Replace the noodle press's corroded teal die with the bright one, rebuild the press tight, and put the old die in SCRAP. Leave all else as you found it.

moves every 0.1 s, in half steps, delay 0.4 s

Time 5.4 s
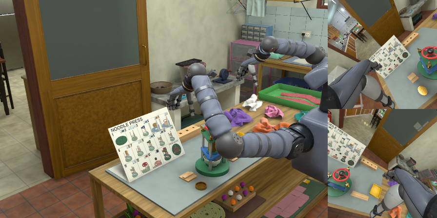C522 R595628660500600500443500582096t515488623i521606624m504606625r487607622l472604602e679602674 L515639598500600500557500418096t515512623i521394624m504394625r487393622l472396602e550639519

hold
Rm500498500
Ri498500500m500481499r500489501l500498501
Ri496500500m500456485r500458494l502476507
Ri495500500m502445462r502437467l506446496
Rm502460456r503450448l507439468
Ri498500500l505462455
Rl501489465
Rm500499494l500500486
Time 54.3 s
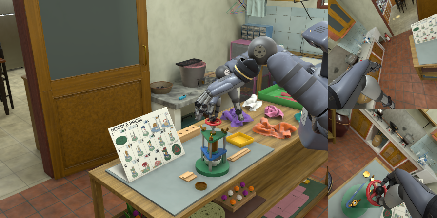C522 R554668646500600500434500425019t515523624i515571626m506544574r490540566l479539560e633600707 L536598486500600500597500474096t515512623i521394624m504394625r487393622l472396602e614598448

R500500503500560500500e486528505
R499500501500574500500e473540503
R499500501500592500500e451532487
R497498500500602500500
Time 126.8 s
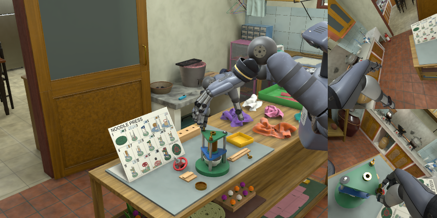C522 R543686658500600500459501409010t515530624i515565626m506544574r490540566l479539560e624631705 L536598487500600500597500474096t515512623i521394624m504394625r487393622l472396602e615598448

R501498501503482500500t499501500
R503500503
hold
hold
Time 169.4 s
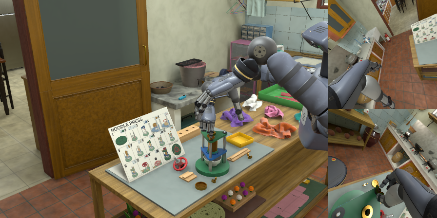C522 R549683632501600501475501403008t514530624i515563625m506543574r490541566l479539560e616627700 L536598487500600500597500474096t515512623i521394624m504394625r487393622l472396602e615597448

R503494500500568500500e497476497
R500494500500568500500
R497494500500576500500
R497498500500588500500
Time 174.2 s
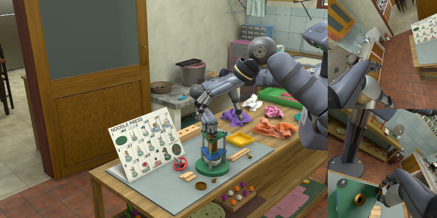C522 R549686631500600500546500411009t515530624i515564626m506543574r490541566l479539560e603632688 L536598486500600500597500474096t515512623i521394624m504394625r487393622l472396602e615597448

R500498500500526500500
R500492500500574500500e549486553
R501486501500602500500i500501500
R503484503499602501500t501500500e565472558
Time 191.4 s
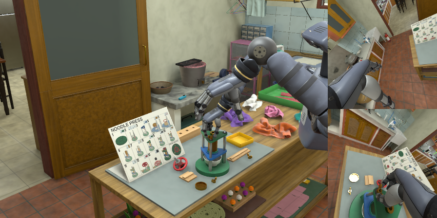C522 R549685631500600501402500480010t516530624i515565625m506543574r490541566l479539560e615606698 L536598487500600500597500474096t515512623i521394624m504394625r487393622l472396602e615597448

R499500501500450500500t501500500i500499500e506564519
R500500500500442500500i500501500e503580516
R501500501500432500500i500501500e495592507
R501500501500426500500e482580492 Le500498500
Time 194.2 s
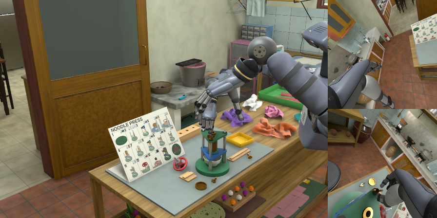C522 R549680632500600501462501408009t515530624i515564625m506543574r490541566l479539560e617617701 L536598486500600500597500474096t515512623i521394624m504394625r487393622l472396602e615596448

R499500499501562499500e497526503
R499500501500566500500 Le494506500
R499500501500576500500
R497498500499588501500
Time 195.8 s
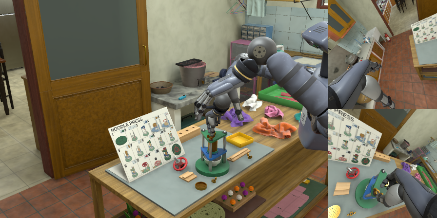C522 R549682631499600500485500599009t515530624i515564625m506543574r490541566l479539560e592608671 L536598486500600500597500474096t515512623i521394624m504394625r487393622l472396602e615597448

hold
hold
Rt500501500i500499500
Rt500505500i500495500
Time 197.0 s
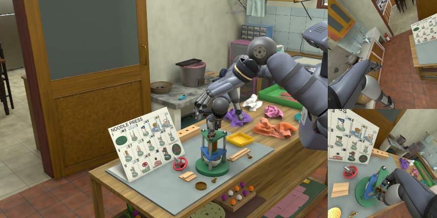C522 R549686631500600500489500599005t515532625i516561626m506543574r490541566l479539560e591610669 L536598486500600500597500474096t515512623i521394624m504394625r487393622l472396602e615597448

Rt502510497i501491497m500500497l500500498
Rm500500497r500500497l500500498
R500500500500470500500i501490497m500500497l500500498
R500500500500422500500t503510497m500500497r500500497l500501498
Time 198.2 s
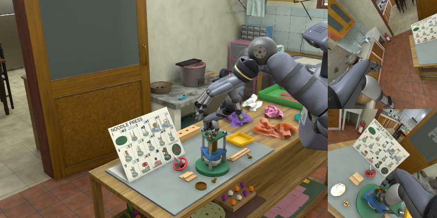C522 R549686631500600500414500550003t515534624i516559626m507544564r490541557l479541552e602604685 L536598486500600500597500474096t515512623i521394624m504394625r487393622l472396602e615597448

R499498501499456501500
R500500500500464500500e498466486
R500500500499464499500
R499500501500464500500
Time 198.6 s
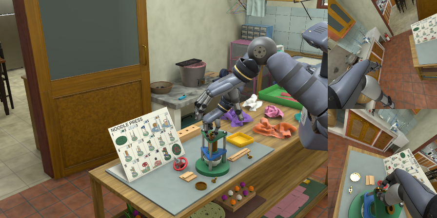C522 R549686631500600501403501475003t515534624i516559626m507545563r490542556l478542551e615600696 L536598487500600500597500474096t515512623i521394624m504394625r487393622l472396602e615597448

R499498501501466501500e502510506
R499498501500462500500e515562538
R500502503500454500500e517592546
R500500503500450500500e513594536
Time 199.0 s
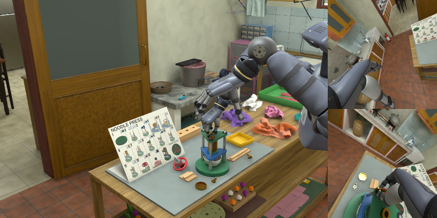C522 R549686631501600500416500446003t515534624i516559626m507545563r490542556l478542551e615593693 L536598486500600500597500474096t515512623i521394624m504394625r487393622l472396602e615597448

R501500501500450500500e504588520
R501500499500444500500e494582505
R499500499500424500500e478590487 Le500500500
R500500500500410500500
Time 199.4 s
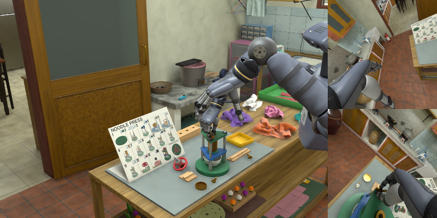C522 R549686631500600500436500423003t515534624i516559626m507545563r490542556l478542551e617604698 L536598486500600500597500474096t515512623i521394624m504394625r487393622l472396602e615597448

R501498501499436501500
R500494500t503511497i501489496r500501499
hold
hold
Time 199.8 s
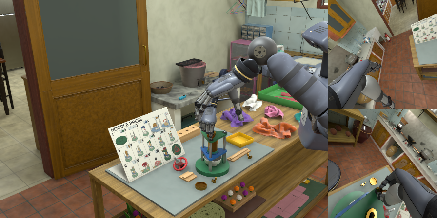C522 R549686631500600500477500403003t515534624i516559626m507545563r490542556l478542551e615623700 L536598486500600500597500474096t515512623i521394624m504394625r487393622l472396602e615597448

R500498500
hold
hold
hold
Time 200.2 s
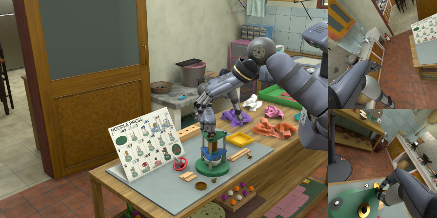C522 R549686631500600499505499400004t516533624i516559625m507545563r490543556l478542551e611627696 L536598486500600500597500474096t515512623i521394624m504394625r487393622l472396602e615597448

R503490500
R501482501
R500482500
R500488500
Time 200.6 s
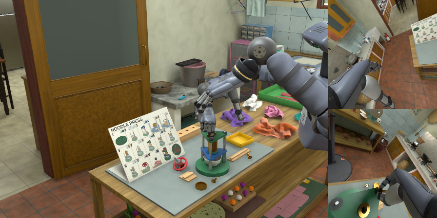C522 R549686631500600500505500400004t516533624i516559625m507545563r490543556l478542551e611627696 L536598486500600500597500474096t515512623i521394624m504394625r487393622l472396602e615597448

R500492500
hold
hold
hold
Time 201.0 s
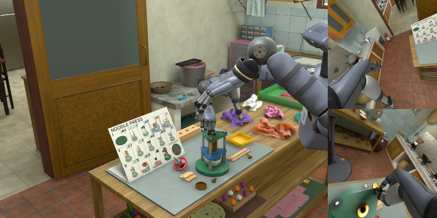C522 R549683631500600500505500400004t516533624i516559625m507545563r490543556l478542551e611626696 L536598486500600500597500474096t515512623i521394624m504394625r487393622l472396602e615597448

R501492513500502500500
R498482528500510500500
R500472551500526500500
R503470572500542500500
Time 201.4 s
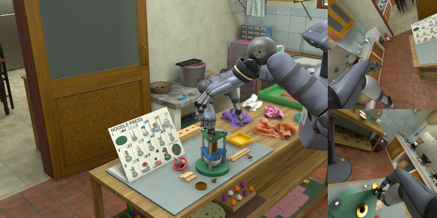C522 R549682631500600500505500400004t516533624i516559625m507545563r490543556l478542551e611625696 L536598486500600500597500474096t515512623i521394624m504394625r487393622l472396602e615597448

R503478594499562501500
R504492606497578503500
R505516608500586503500e595490544
R505540599500586503500e586494531
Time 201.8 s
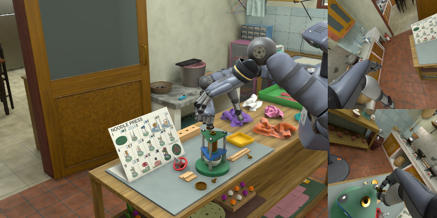C522 R549677640500600500491500400004t516533624i516559625m507545563r490543556l478542551e615624700 L536598486500600500597500474096t515512623i521394624m504394625r487393622l472396602e615597448

R505564584500578503500e564502521
R503584567500566503500
R503598548501552501500
R504608534500542500500
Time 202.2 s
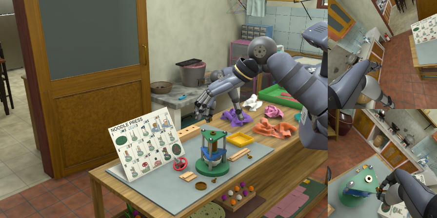C522 R549678663498600500436498423004t516533624i516559625m507545563r490543556l478542551e635621710 L536598487500600500597500474096t515512623i521394624m504394625r487393622l472396602e615597448

R503612521501530501500
R502612511501522501500
R503606503500514500500e477540489
R503594497500508500500
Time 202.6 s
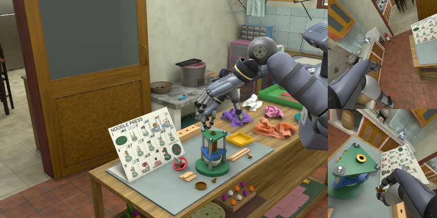C522 R550697676497600501408497460004t516533624i516559625m507545563r490543556l478542551e644624713 L536598486500600500597500474096t515512623i521394624m504394625r487393622l472396602e615597448

R502578496501504501500
R499564496501504501500
R500548497
R500534497
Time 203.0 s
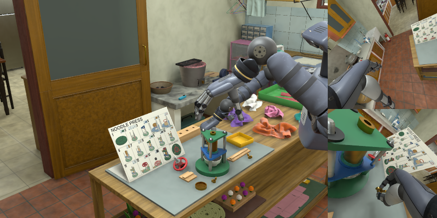C522 R551721679496600501403497474004t516533624i516559625m507545563r490543556l478542551e641633712 L536598487500600500597500474096t515512623i521394624m504394625r487393622l472396602e615597448

R500522500
R500514500
hold
hold
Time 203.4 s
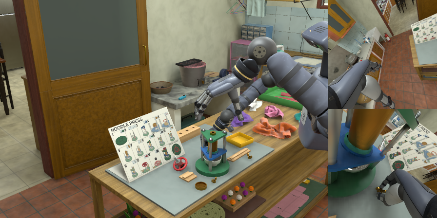C522 R551734678496600501403496477004t516533624i516559625m507545563r490543556l478542551e638641709 L536598486500600500597500474096t515512623i521394624m504394625r487393622l472396602e615597448

hold
Rt501508498i501492497
Rt500503499i500497499
Rt500499500i500501500
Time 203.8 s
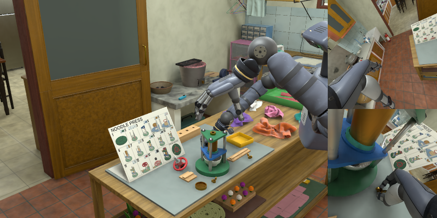C522 R551736678496600502403496477004t515533624i516559625m507545563r490543556l478542551e637643708 L536598486500600500597500474096t515512623i521394624m504394625r487393622l472396602e615597448

Rt500498500i500502500
R501504501t501497500i500503500
Rt500495500i499503500
Rt500486500i499512499m500499505r500500503l500499501
Rt500480500i500514500m500499504r500499503l500498505
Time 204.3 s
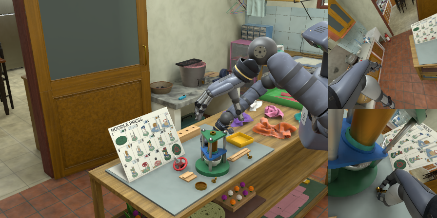C522 R551736678496600502403496477005t515532624i516560626m507545563r490543556l478542551e637644708 L536598486500600500597500474096t515512623i521394624m504394625r487393622l472396602e615597448

Rt500479500m500499508r500498507l500499504
Rt500483500m500500506r500499503l500499503
Rt500488500i500501500m500500506r500500502l501500502
Rr500500502
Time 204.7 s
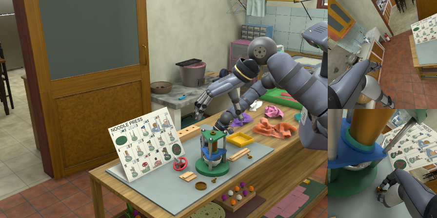C522 R551736678496600501403496477010t515530623i515566625m507544564r490543556l478541551e637644708 L536598486500600500597500474096t515512623i521394624m504394625r487393622l472396602e615597448

Rt500495501l500500502
Rt500497501r500500502l500500502
Rt500498501r500500502
Rt500499501l500500502
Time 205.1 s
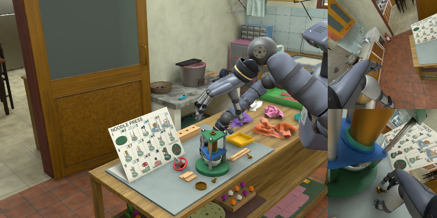C522 R551736678496600501403496477033t515512623i515577626m507543572r490541561l478540556e637644708 L536598486500600500597500474096t515512623i521394624m504394625r487393622l472396602e615597448

Rt500500501r500500502
Rt500501501r500499501l501500501
Rt500502500
hold
Rt500503500
Rt499503500
R501506501t499504500
hold
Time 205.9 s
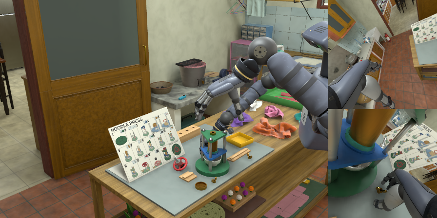C522 R551736678496600502403496477032t515513625i515576625m507543574r490540566l479540560e637643708 L536598486500600500597500474096t515512623i521394624m504394625r487393622l472396602e615597448

R501504501t500505499
R500490503t500505499
R500472503t500505499
R498446504t500502500
R500424506500502500500t500500501
R501404504500506500500e520446517
R501392504500512500500t500499500e525448516
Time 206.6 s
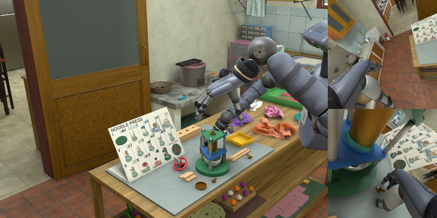C522 R551734678496600502403496477028t515517624i515576625m507543574r490540566l479540560e637643708 L536598487500600500597500474096t515512623i521394624m504394625r487393622l472396602e615597448

R500388497499520499500
R501388486499528496500
R502392469499542496500
R503398452499554499500
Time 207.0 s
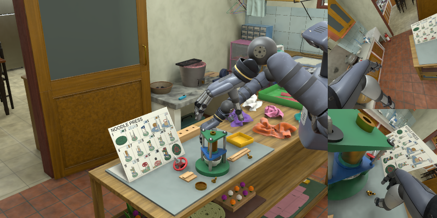C522 R551716679495600502402496480027t515518625i515576625m507543574r490540566l479540560e641634712 L536598486500600500597500474096t515512623i521394624m504394625r487393622l472396602e615597448

R503414434499568499500e440482484
R505432421497576497500e404478467
R504456417497572497500
R505478421499562499500
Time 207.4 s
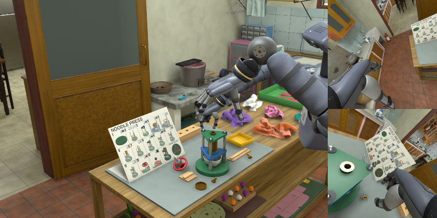C522 R552692674498600502400498507028t515517624i515576625m507543574r490540566l479540560e645627713 L536598487500600500597500474096t515512623i521394624m504394625r487393622l472396602e615597448

R504494432499546499500
R503504446500530497500
R505506463500516497500
R504506478499506499500
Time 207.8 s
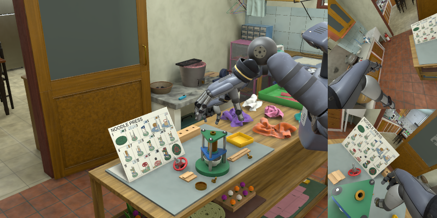C522 R553679658499600500418499557028t515517624i515576625m507543574r490540566l479540560e628623708 L536598486500600500597500474096t515512623i521394624m504394625r487393622l472396602e615597449

R502504490
R500502497500500500500
hold
hold
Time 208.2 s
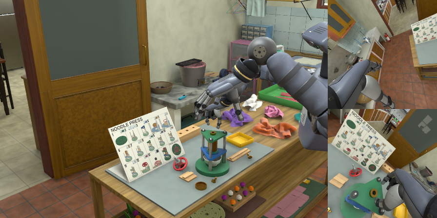C522 R554679647500600500431500572028t515517624i515576625m507543574r490540566l479540560e614625698 L536598486500600500597500474096t515512623i521394624m504394625r487393622l472396602e615597449

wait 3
R500516500503500503500t500501500i500499500
R500532500505500506500t500506499i500494499m500500499r500500499l500500499
R500536500t500503500i500497500m499500501r499500500l500499500
R500534500501500501500t500502500i500498500
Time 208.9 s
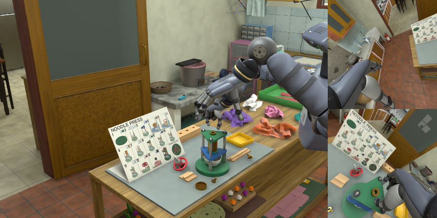C522 R554679646500600500431500572028t515517624i515576625m507543574r490540566l479540560e612625698 L536598486500600500597500474096t515512623i521394624m504394625r487393622l472396602e615597449

R500526500t500506499i500494499m500500499r500501499l500500499
R500516500t500501500i500499500m500501500r500500501l501500500
Rt500504500i500495500m500500499r500500499l500500499
Rt501507499i501492499m500500497r500500497l500500498
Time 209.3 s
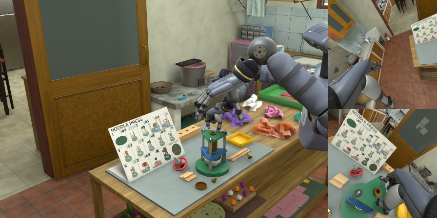C522 R553685646498600502431497572022t515521624i515572625m506543573r490540565l479539559e612628697 L536598486500600500597500474096t515512623i521394624m504394625r487393622l472396602e615597449

Rt501510499i501489498r500500497l501500497
Rt500496501i499504500m500500502r500500502l500500501
Rm500500502r500500502
R501504501t500498501i500501501m500500503r500500503
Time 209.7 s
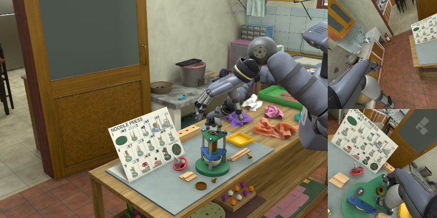C522 R554688646497600503431496572018t515524624i515570625m506544573r490540566l479539559e612630697 L536598486500600500597500474096t515512623i521394624m504394625r487393622l472396602e615597449

Rt500505499i501492499m500501500r500501500l501500500
Rt501510498i502486497m500500497r500500497l501500497
Rt501512497i502487496r500500497
Ri501488497m500500497r500500497
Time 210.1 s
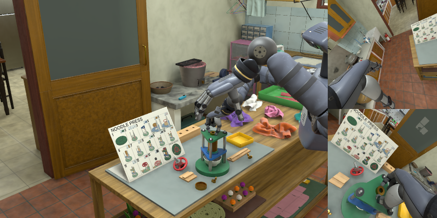C522 R553688646497600502431496572016t515526624i515570625m506543573r490540565l479539559e612630697 L536598486500600500597500474096t515512623i521394624m504394625r487393622l472396602e615597449

R501496501m500500497r500500497l501501498e497492497
R501488501m500500497l501501498e499488499
R499482501t501510498i501491498m500500497r500500497l500500498e499490499
R500480500t501511497i501490497m500500497r500501497l500500498e500486503
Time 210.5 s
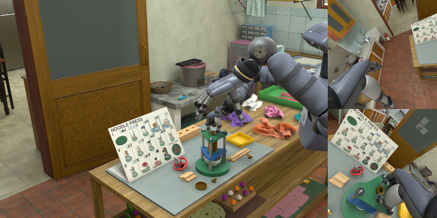C522 R553688646497600502431496572013t515528623i516566625m506544571r490540563l479539557e612630697 L536598486500600500597500474096t515512623i521394624m504394625r487393622l472396602e615597449

R501478499t501512497i501489497m500500497l500500498e500486503
R501476501t501513497i501488497m500500497r500501498l500501498e501490501
R501478501m500501498r500501498
R500484500
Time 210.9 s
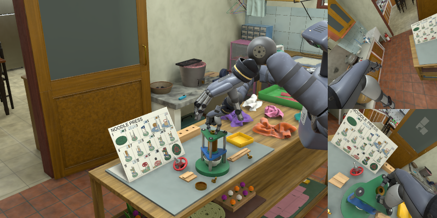C522 R553686646498600503431496572013t515527624i515566625m506544567r490540560l479540554e612629697 L536598486500600500597500474096t515512623i521394624m504394625r487393622l472396602e615597448

R500490500
Rm500501499r499501499l500501499
hold
hold
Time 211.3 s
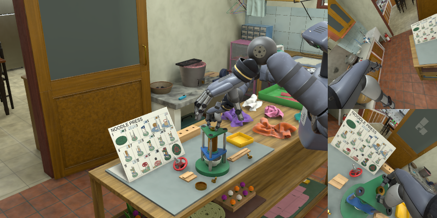C522 R554682647497600503431496572012t515528624i515566625m506544564r490541557l479541552e612626697 L536598486500600500597500474096t515512623i521394624m504394625r487393622l472396602e615597448

hold
R497488508
R493478519500498500500
R486470539500492500500
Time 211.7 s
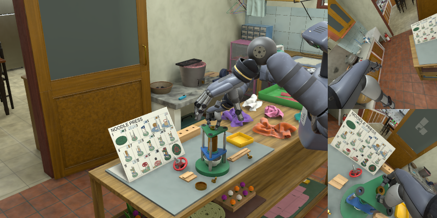C522 R553681647497600503431496572013t515528624i515566625m506545563r490542556l478542551e612626697 L536598486500600500597500474096t515512623i521394624m504394625r487393622l472396602e615597448

R481470557500488500500
R479478572500484500500
R475488581500478500500
R472498583501476501500e556492533
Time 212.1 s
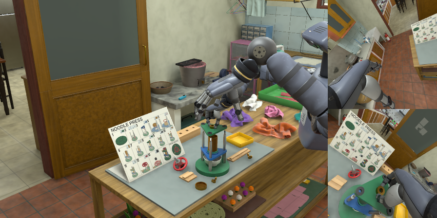C522 R553679649497600503431496572013t515528624i515566625m506545562r490542556l478542551e613625698 L536598486500600500597500474096t515512623i521394624m504394625r487393622l472396602e615597448

R471510582501476501500e552496526
R473524581501476501500
R474536576500476500500
R477546571500478500500t499512497i502487496r500501500
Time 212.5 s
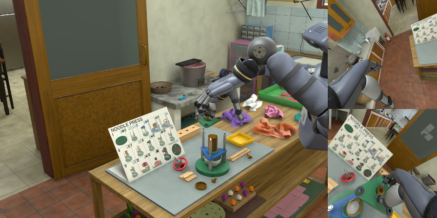C522 R548675664498600502422497563013t515528624i515566625m506545562r490542556l478542551e624623706 L536598487500600500597500474096t515512623i521394624m504394625r487393622l472396602e615597448

R481556563501480501500
R483564553501480501500
R485572546500482500500
R488580535500486500500e493524495
